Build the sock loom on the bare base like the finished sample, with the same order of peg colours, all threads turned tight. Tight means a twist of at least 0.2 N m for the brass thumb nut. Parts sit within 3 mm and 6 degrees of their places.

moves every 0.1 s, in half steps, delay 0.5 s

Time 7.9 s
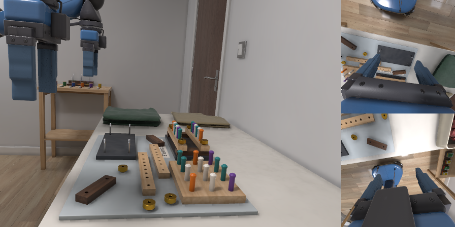C511 R447517347500600500517500401094e370480344 L436513449500600500483500599094e359477450

hold
B501499501
B505496503
B510493506
B515489510
B519486513
B523483515
B526481517
B529479520
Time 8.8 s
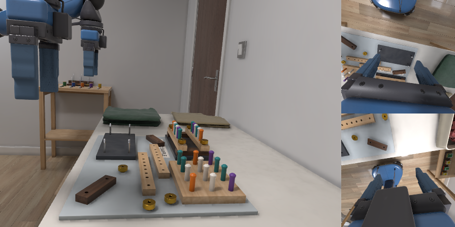C511 R448517347500600500518500402094e371480344 L437513449500600500482500598094e360477449

B531477522
B533476522
B534475523
B535475523
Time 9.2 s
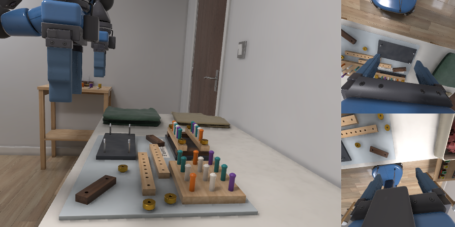C511 R461517347500600500522500402094e382480342 L445513449500600500478500598094e367477447

B534475523
B533476522
B532478522
B530479520
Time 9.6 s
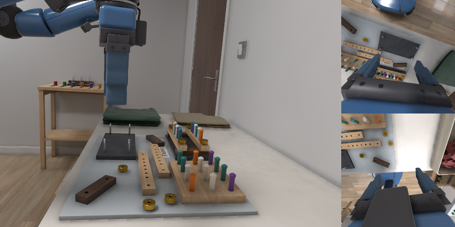C511 R479517350500600500528500404094e401480339 L456513450500600500472500596094e379477442

B526481518
B522483515
B519486513
B515489510
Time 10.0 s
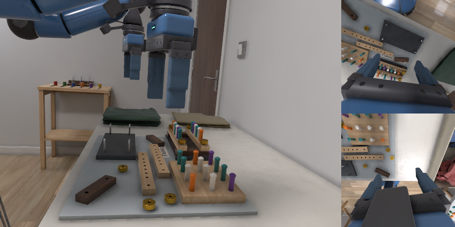C511 R502517354500600500536500407094e426480337 L471513452500600500464500593094e395477438

B510492507
B505496504
hold
hold
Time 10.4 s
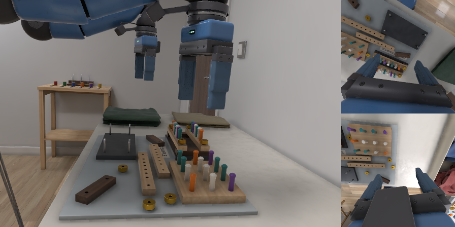C511 R515517358500600500540500409094e441480337 L480513454500600500460500592094e405477436

hold
hold
hold
hold
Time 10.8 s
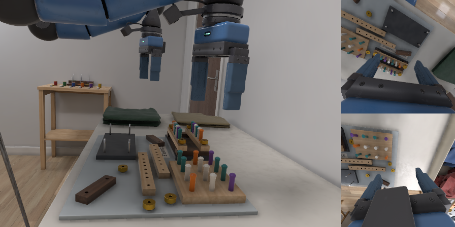C511 R519517359500600500542500409094e445480337 L482513455500600500458500591094e407477436

R500504500 L500504500
R500512500e500514500 L500512500e500514500
R497526501e500530500 L497528501e502530501
R497540501e500540500 L497540501e500540500
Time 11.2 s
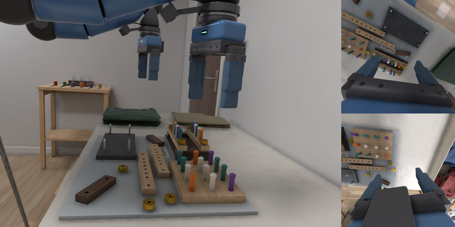C511 R518517359500600500542500409094e444480337 L481513455500600500458500591094e407477436

R500552500e498542499 L500550500e498542499
R503550499e498542499 L503550499e498542499
R501540498e500540500 L501542498e500540500
R500538500e500540500 L500538500e500540500
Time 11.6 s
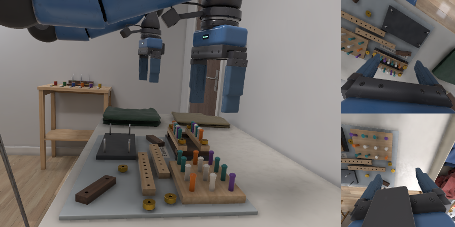C511 R518521359500600500542500409094e444483337 L481516455500600500458500591094e407480436

R497538501e500540500 L498538499e500540500
R497538501e500540500 L497538501e500540500
R500536500e500540500 L500536500e500540500
R500530500e502540501 L500530500e502540501
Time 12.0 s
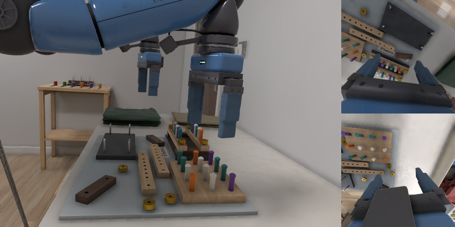C511 R518531359500600500542500409094e444492337 L482527455500600500458500591094e407489436

R500516500e504528500 L500516500e504528500
hold
hold
hold
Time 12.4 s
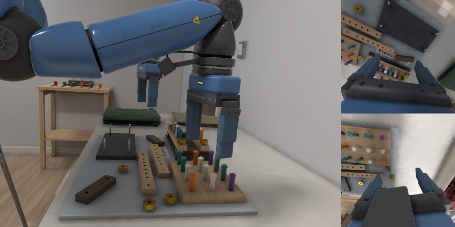C511 R518540359500600500542500409094e444501337 L481536455500600500458500591094e407498436

hold
R497502501500498500460 L500502500500502500460
R485506505500494500460 L502508504500512500460
R466512510500486500460 L505514510500528500460
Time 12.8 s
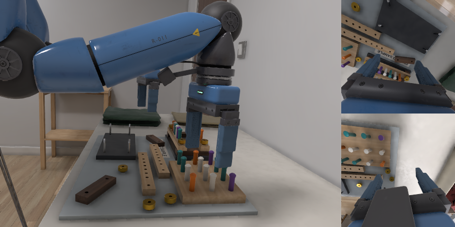C511 R518542359500600500542500409094e444505337 L482538455500600500458500591094e407502436

R436522517500474500500 L509526520500552500460
R407530525500462500460 L511536528500572500468
R392534530500456500469 L512542531500582500500
R390536531500456500500 L515544533500588500500
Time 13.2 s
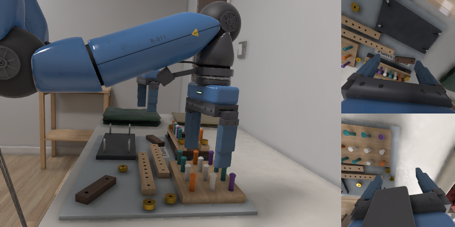C511 R517542359500600500544500410094e443505337 L482539455500600500462500593089e407502436

R390536531500456500500 L517544534500590500500
R391536529502454501500 L516544531501588498500
R399534527502458501500 L515540528501582498500
R410532524502464501500 L512534526500572500500
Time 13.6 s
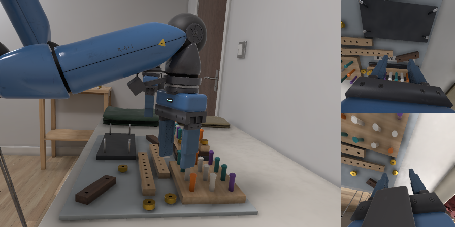C511 R498549365500600500566500425054e427508333 L484546461500600500511500599042e409501438

R433524517502472501500 L509526520500554500500
R458514512501482503500 L506516513501534498500
R479506508499492502500 L503508507501518498500
R491504504500496500500 L501504503500508500500
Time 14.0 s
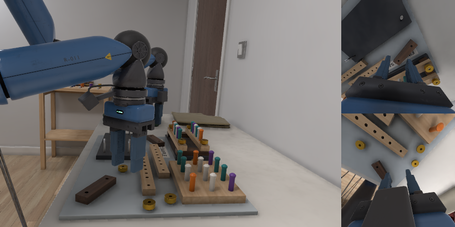C511 R475556371501600500587499451042e411508323 L488556468500600500570500571042e413499441

hold
hold
hold
hold
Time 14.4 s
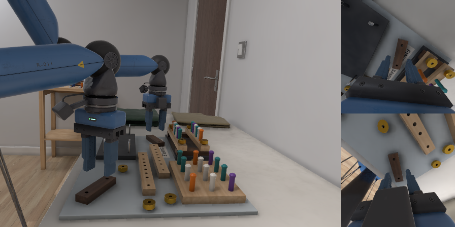C511 R464560374500600499593500465042e408507318 L489560471500600500588500548042e415498443

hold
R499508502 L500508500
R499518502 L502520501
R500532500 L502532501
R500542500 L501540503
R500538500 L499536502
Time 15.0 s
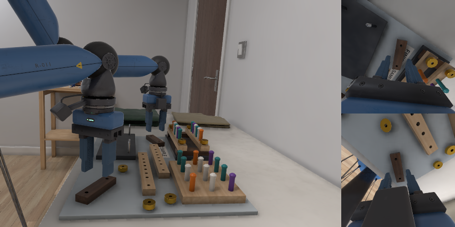C511 R464560374500600500594500465042e408507318 L489560471500600500588500547042e415498443

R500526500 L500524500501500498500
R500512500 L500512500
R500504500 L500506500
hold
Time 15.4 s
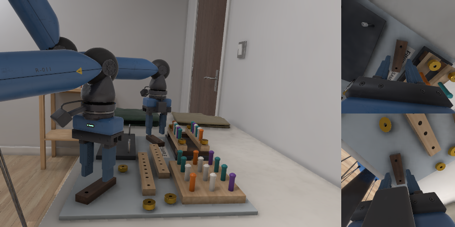C511 R464564375500600500594500465042e408507318 L490565471500600500588500547042e415497443

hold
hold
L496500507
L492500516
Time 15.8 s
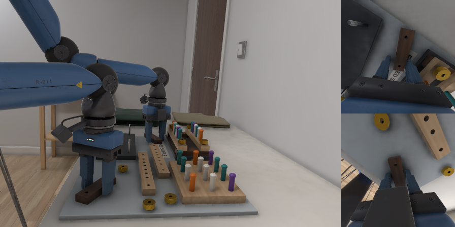C511 R464571375500600500594500465042e408507318 L490571472500600500588500547042e416497444

L491498525
L489498529
L491500525
L495502516
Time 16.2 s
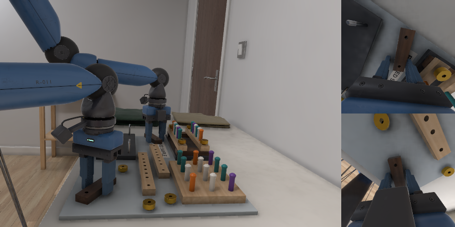C511 R464571375500600500594500465042e408507318 L490571472500600500588500547042e416497444

L499500506
hold
hold
hold
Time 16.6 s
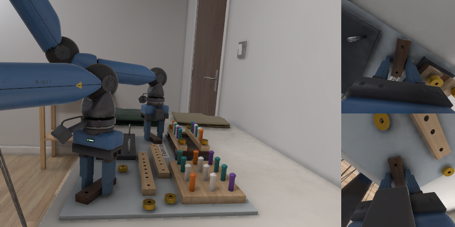C511 R464571375500600500594500465042e408507318 L487571478500600500588500547042e415497446

R500500500500500500460 L500498500500500500460
R500500500500500500460 L500500500500500500460
R500500500500500500460 L500500500500500500460
hold
R500500500500500500470 L500498500500500500469
hold
R500496500 L497492501
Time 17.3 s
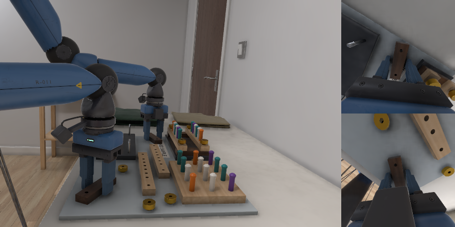C511 R464571375500600500594500465042e408507318 L487571479500600500588500547042e416496446

R499490502500502500500 L496478500500496500500
R501480514500508500500 L487456499500482500500
R502468534500520500500 L474432500500464500500
R506460560500534500500 L460428501499444502500
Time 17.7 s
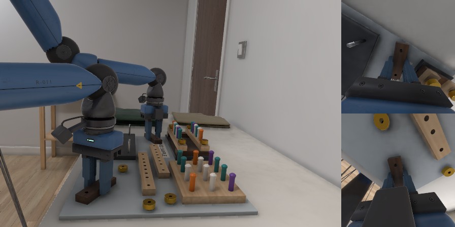C511 R464571375500600500594500465029e408507318 L487571479500600500588500547029e416496446

R509456585502548501500 L449444499499428502500
R511456601502556501500 L444466499499420502500
R511458605499558502500 L442486499499418502500
R511464605499558502500 L444498499500422500500
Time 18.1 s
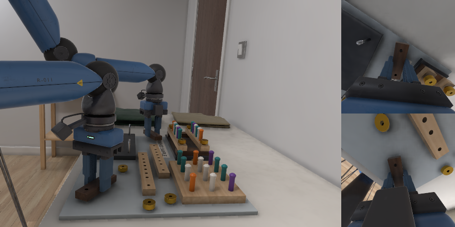C511 R464569376500600500593500463029e409507318 L486566478501600500585499552029e413498445

R511472605500560500500 L449502499500428500500
R511482601503558499500 L458500500500442500500
R510490591503552499500 L472500499500460500500
R507494572502542501500 L484500499500476500500
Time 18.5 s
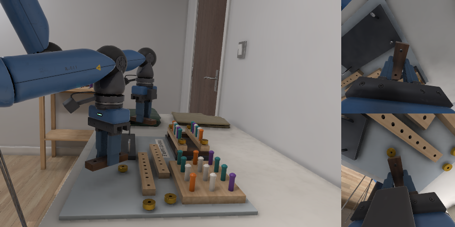C511 R466559393500600500575500434029e419508329 L476553478500600500549500587029e404502443

R506498551500530500500 L494500499499488502500
R503500530500518500500 L498500499
R502500513 L500500500500500500500
R501500503
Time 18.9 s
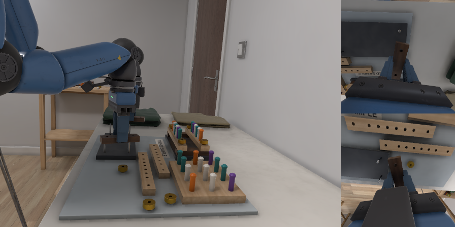C511 R468553416500600500539500408029e430506347 L465553479500600500497500600029e395505439

hold
R500500500501502498500
R500500500
R500500500500500500500
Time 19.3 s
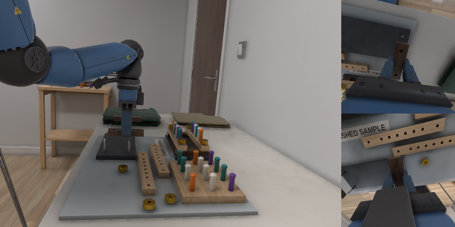C511 R470553429499600499515500401029e434503358 L462553479500600500485500599029e394506439

hold
hold
hold
hold
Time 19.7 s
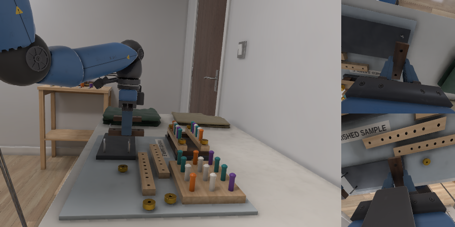C511 R470553429500600500514500401029e434503358 L462553478500600500486500599029e394506439

R485498498499500502500 L486498496
R471498494501500503500 L473500495
R468500495501500503500 L468500495
R472502497 L473502495
R483514497499500502500 L483514497
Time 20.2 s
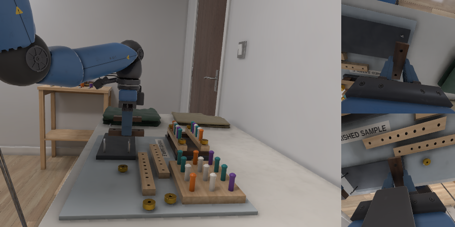C511 R470553429500600500514500401029e434503358 L462553478500600500486500599029e394506439

R496526500 L496526500
R502522501 L502522501
R502512501 L500512500
hold
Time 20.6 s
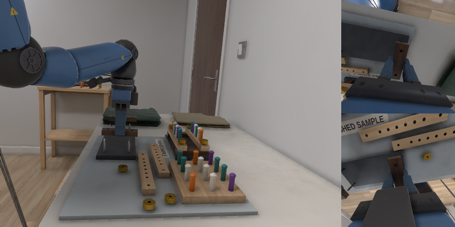C511 R464553428498600500514500401029e432504356 L456553477500600500486500599029e389507436

hold
R498498499
hold
hold
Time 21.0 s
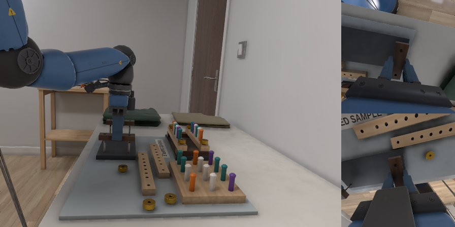C511 R463557428498600500514500401029e431504356 L456558477500600500486500599029e388507436

R500504500 L502504501500498500500
R500508500 L502508501
R501510498 L500510500
R501510498 L500510500
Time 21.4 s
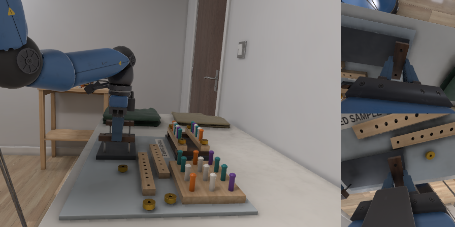C511 R463558428498600500514500401029e431504356 L456558477500600500486500599029e388507436

R498510499 L500510500
R500500500 L500500500
R500496500
hold
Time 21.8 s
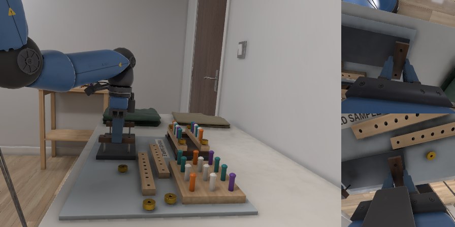C511 R463559428498600500514500401029e431504356 L456559478500600500485500599029e388507436

hold
hold
hold
hold
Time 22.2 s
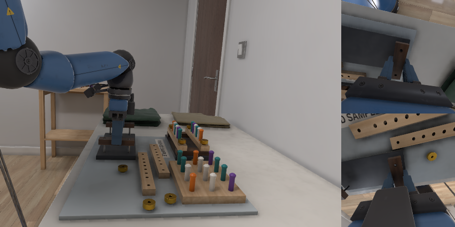C511 R463560428498600500514500401029e431504355 L456559478500600500485500599029e388507436

L502502501
L501502503
L498504503
hold
L497504501
L496504500
hold
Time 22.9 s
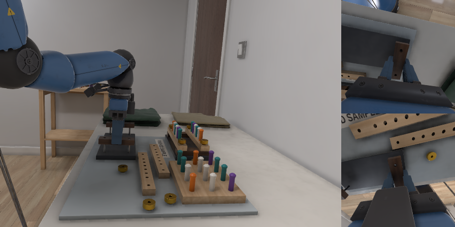C511 R463560428498600500514500401029e431504355 L456559478500600500485500599029e388507436

L497502498
L498502496
L502502497
L503502499
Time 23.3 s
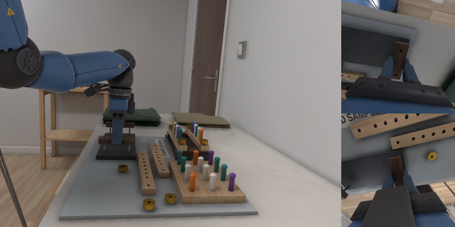C511 R463560428498600500514500401029e431504355 L456560478500600500485500599029e388507436

hold
L499498502
hold
hold
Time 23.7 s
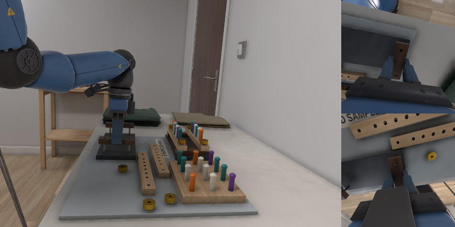C511 R463560428498600500514500401029e431504355 L456560477500600500485500599029e387507436

hold
R500500500 L500502500
R500504500 L500506500
R500508500 L498508499
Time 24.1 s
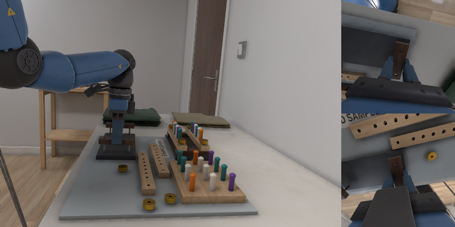C511 R463560428498600500514500401029e431504355 L456560478500600500485500599029e388507436

R498510499 L498508499
R498510499 L500510500
R500510500 L500510500
R500510500 L500508500
R500508500 L498508499
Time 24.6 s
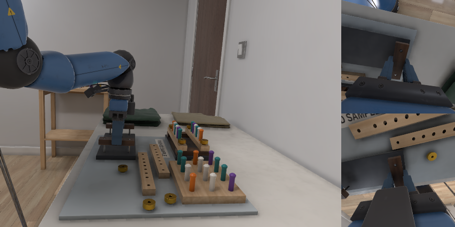C511 R463561428498600500514500401029e431504355 L456561478500600500485500599029e388507436

R498508499 L498508499
R498508499 L500508500
R500510500 L500508500
R500510500 L500510500
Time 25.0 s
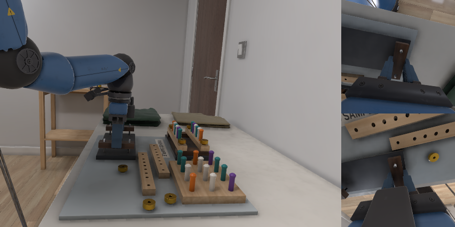C511 R463563428498600500514500401029e431504355 L456563478500600500485500599029e388507436

R500508500 L500510500
R500508500 L500508500
R500506500 L500506500
hold
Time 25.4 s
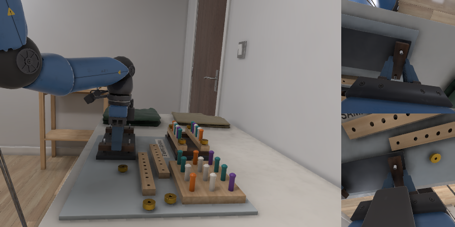C511 R463565428498600500514500401029e431504355 L456565478500600500485500599029e388507436

hold
R498502499500500500510 L500500500500500500513
R498502499500500500509
hold
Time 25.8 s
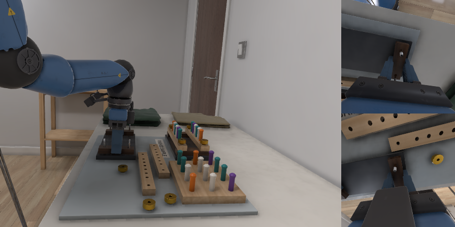C511 R463567428498600500514500401029e431504356 L456567478500600500485500599029e388507436

R500500500
hold
hold
R500496500 L500496500
R500480500 L500484500
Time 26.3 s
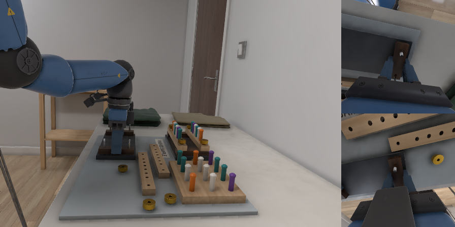C511 R463567428498600500514500401039e431504355 L456567478500600500485500599029e388507436

R500466500 L497468501
R503468495500492500500 L492442509
R510476487500480500500 L483422520
R523488474500456500500 L466422545
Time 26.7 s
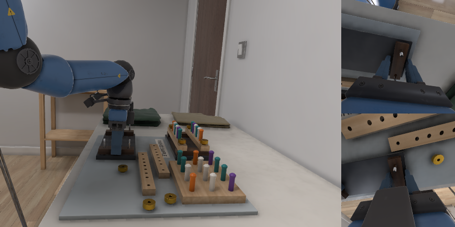C511 R463567428498600500514500401038e431504355 L456568478500600500485500599042e388507436

R537496462500430500500 L450434563
R545500453501412498500 L453458561
R550500446501404498500 L466482545
R553500444501400498500 L480494525
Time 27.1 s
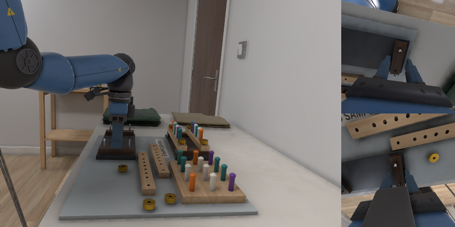C511 R463561427498600500519500402038e431504355 L455558479500600500485500599042e388507436

R552500445501402498500 L492498509
R548500449501408498500
R541500457501418498500 L499500502
R529500468500438500500
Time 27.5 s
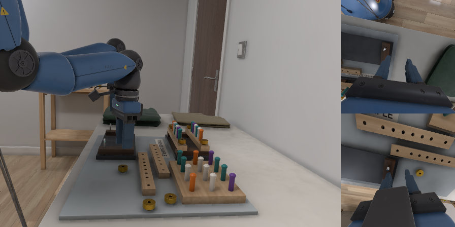C511 R470560420498600500561501421038e432505351 L446546490500600500485500599042e387507439

R518500478498460499500
R511500490499480497500
R505500496500492500500
R501498498500496500500
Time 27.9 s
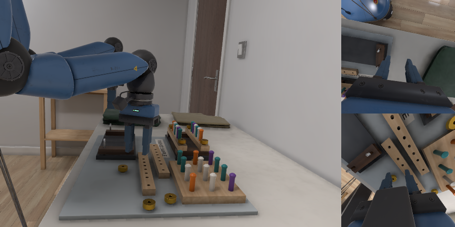C511 R482560408499600500598501482038e432506345 L444545493500600500485500599042e387507440

hold
hold
hold
hold
